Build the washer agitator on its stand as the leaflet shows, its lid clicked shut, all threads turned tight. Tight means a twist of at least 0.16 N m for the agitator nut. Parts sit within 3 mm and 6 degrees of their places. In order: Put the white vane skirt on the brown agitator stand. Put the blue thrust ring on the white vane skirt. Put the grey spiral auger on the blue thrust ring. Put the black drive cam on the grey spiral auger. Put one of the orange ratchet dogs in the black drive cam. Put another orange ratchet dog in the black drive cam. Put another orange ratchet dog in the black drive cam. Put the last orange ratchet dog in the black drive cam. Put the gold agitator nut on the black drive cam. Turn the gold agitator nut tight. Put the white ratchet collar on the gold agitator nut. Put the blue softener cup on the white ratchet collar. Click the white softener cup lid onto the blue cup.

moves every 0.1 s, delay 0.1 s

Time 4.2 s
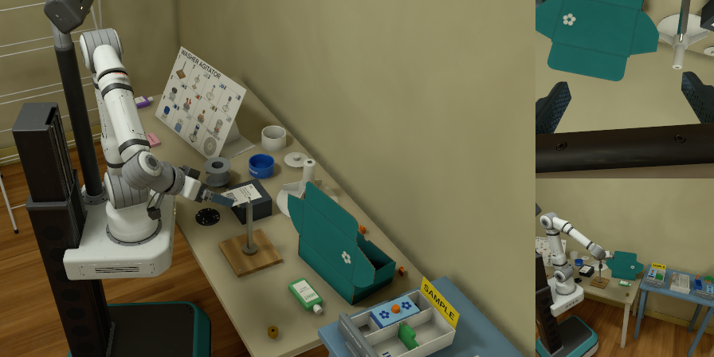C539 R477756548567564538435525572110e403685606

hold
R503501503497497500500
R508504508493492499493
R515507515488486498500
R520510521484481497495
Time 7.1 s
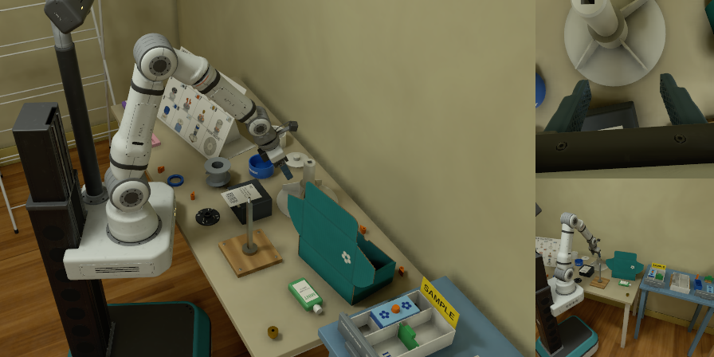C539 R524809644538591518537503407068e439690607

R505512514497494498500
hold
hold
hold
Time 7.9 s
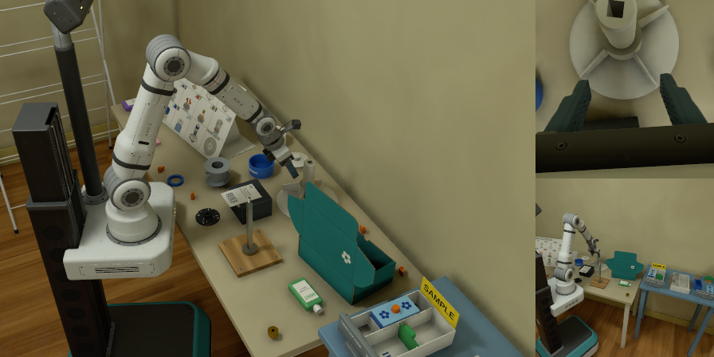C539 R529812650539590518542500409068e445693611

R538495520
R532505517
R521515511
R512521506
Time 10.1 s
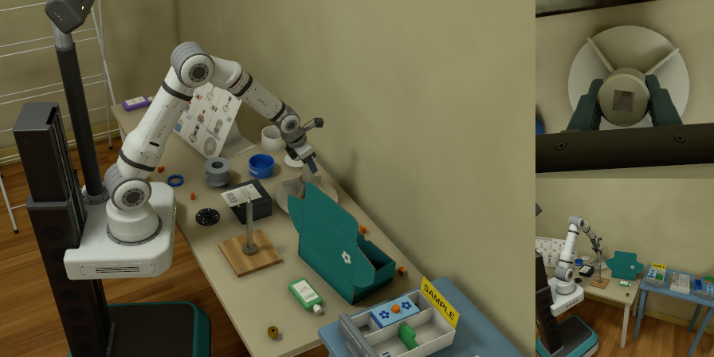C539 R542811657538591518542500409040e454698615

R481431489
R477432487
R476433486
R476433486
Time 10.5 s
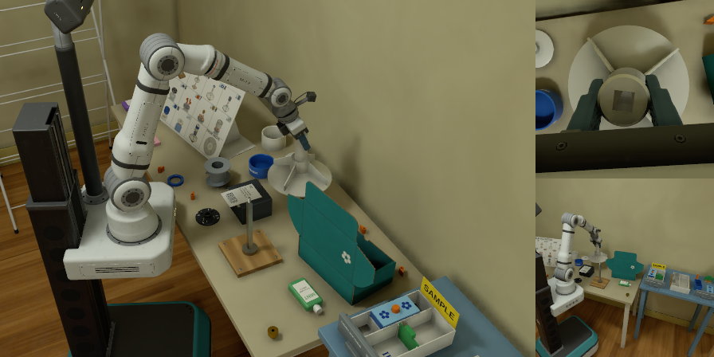C539 R535787653538591518542500409040e440691609

R476432487
R476433487
R476433486501501499500
R477433484
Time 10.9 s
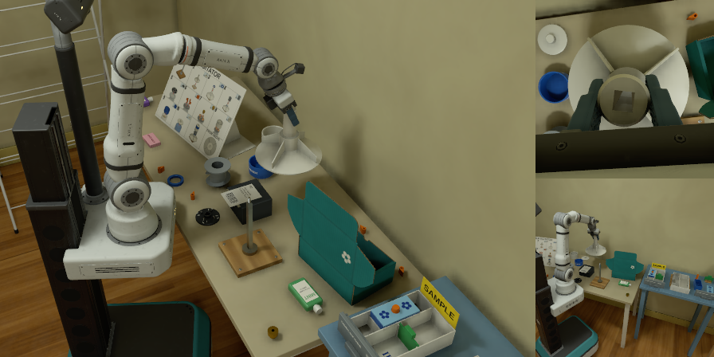C539 R526761648538591518542500409040e422685600

R480434478501502499500
R483437470500502499500
R489445458500504499500
R494454448500506499500
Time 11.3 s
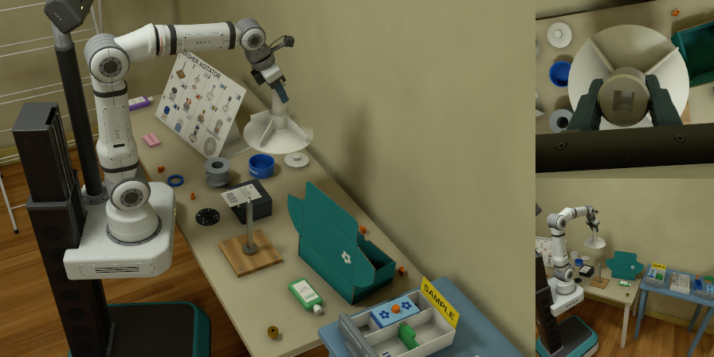C539 R518736638538591517540500408040e409684594

R499467439500507500500
R502479433499508500500
R502489429499509500500
R500495428500510500500
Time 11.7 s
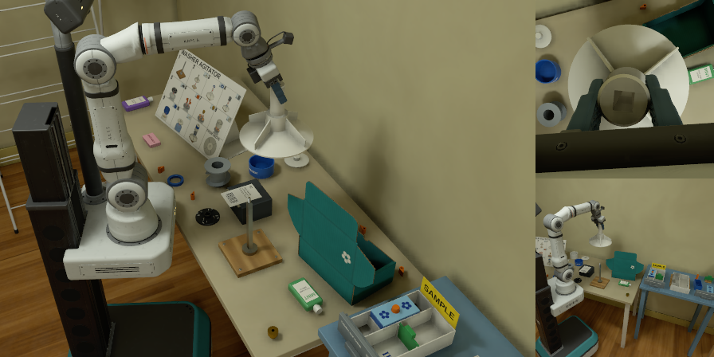C539 R517724613539591513530500405040e402685593

R497498428500510500500
R495501428500509500500
R494504429499509500500
R495507429499509499500
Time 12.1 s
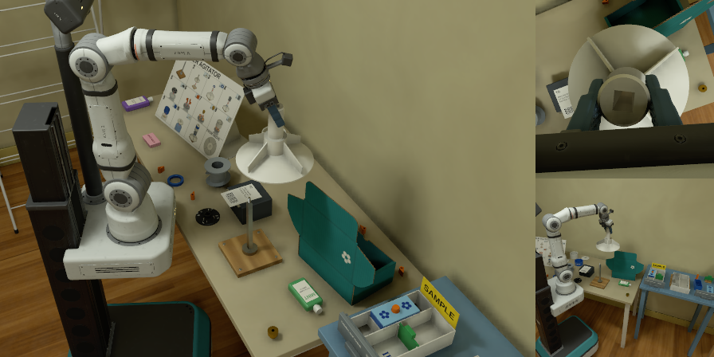C539 R516724584540591509518501402040e400685595

R498512429499509499500
R501517430500509500500
R505522431500508500500
R508525433500508500500
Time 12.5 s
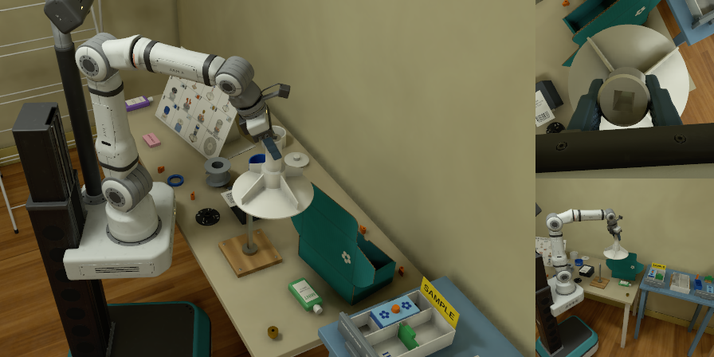C539 R515732552542591503505501400040e407684594

R510527435500507500500
R510528437500506500500
R508526443500505499500
R505522450499505499500
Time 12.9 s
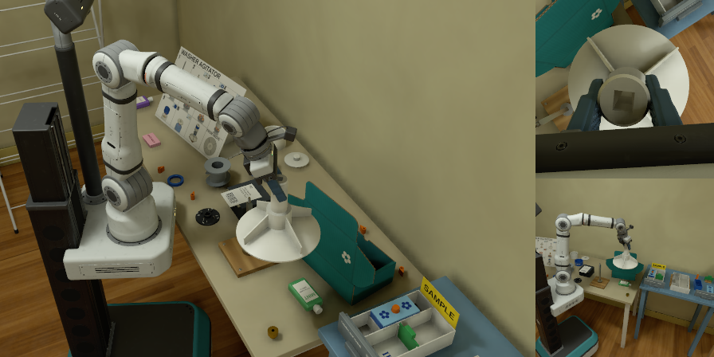C539 R519743527542591500497501400040e419685585

R502515463
R501510473500503500500
R501504485
hold
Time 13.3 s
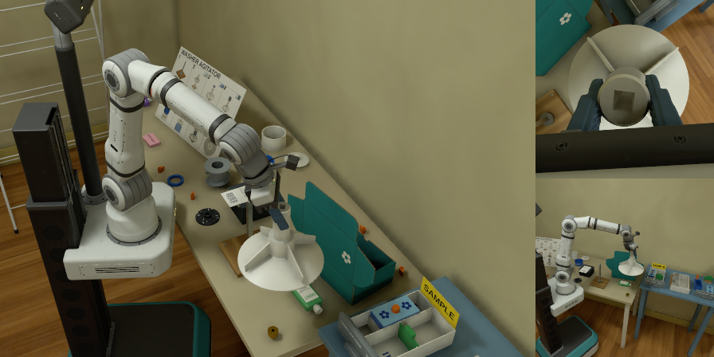C539 R519749516542591498493501400040e424687580

R500498500
hold
hold
B496500506
B488500517
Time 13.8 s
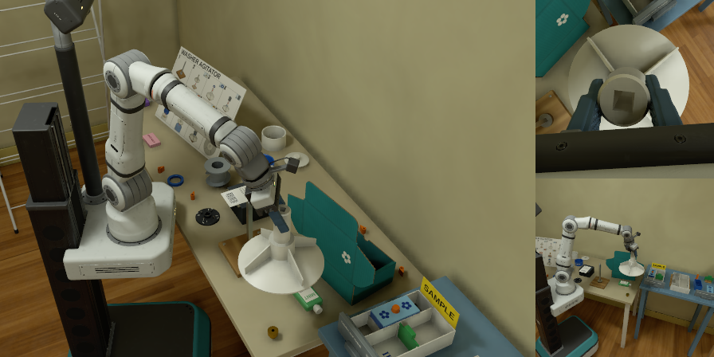C539 R520749515542591498493501400040e424687579

B479499533
R497497501 B470499549
B462499564
R499498502 B455498578
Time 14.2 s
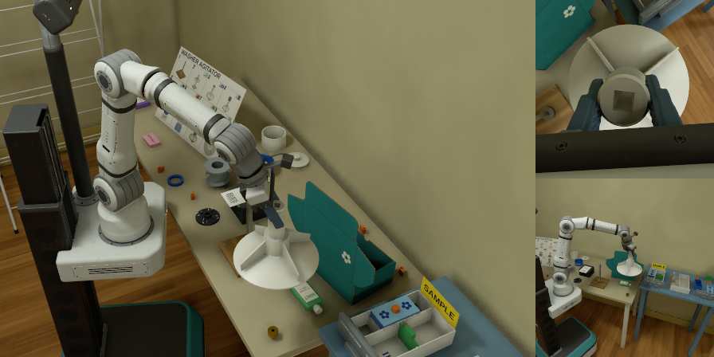C539 R516749521542591500498501400040e418687580

R499498501500499499500 B449498591
B445497604
B442496613
R499498500 B442495621
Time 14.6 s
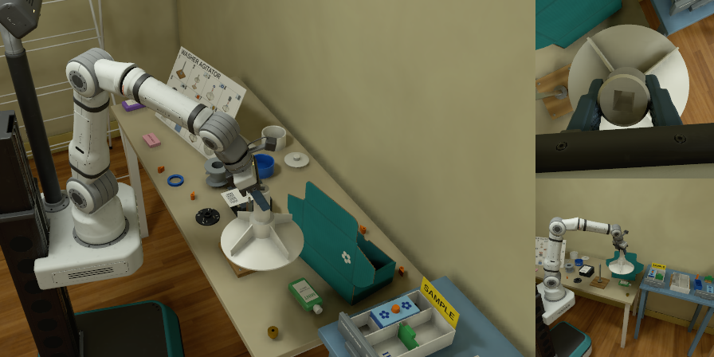C539 R506749537543590506514500401040e400687580

R500498502 B442494625
B443493627
B447493621
B451492615
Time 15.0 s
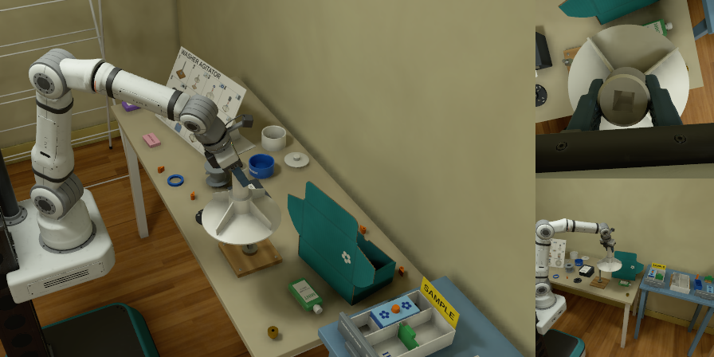C539 R490749562540590517538501407040e374687578

B456491605
R500499498 B461490584
B470492564
R500499502 B479491544
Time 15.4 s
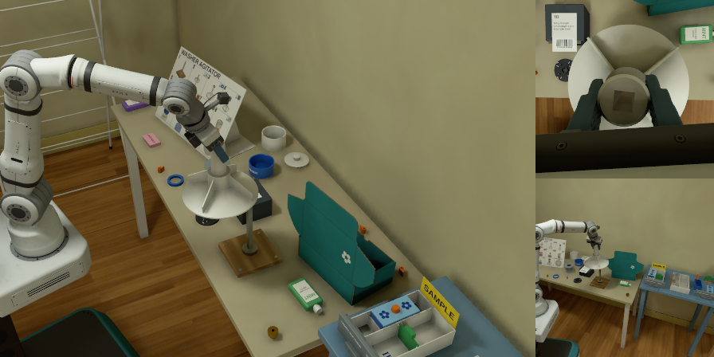C539 R474749586535590526558501418040e359687576

R500498499 B488490521
R501498495
R501499500499501500500
hold
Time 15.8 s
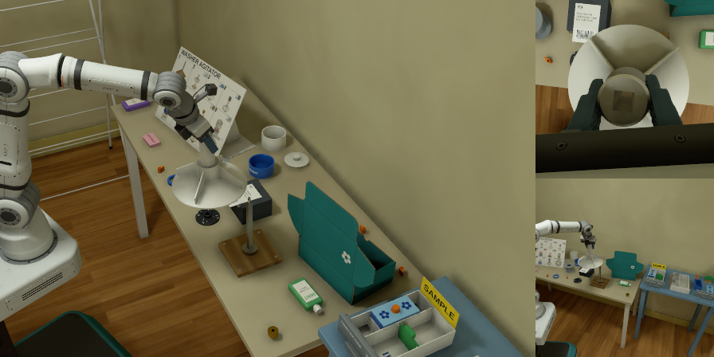C539 R470749591533590527562501422040e356687575

hold
hold
hold
R500498499
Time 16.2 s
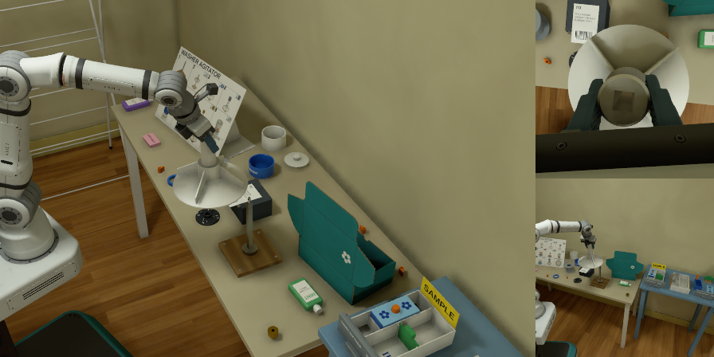C539 R470749592534590526561500421040e357687575

hold
hold
hold
R511501501 B500500500
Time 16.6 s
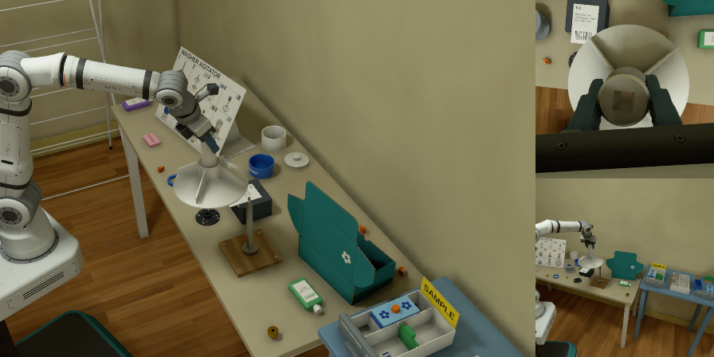C539 R471749591534590526561500421040e357687575

R524504502
R541508505500499500500
R547509505
R547510504
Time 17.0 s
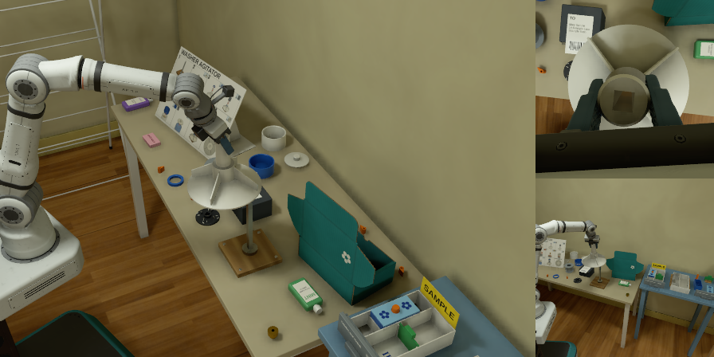C539 R482752593533591526562500422040e366689576

R542513505500499500500
R527515503
R512515501
R502509500
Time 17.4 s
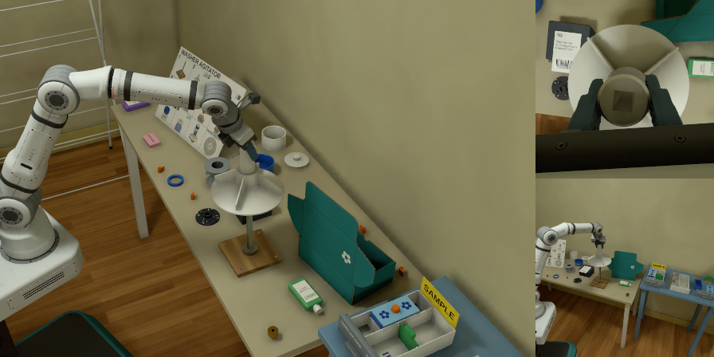C539 R497759594533591527563500422040e384697576

R499502500
R499498499
hold
hold
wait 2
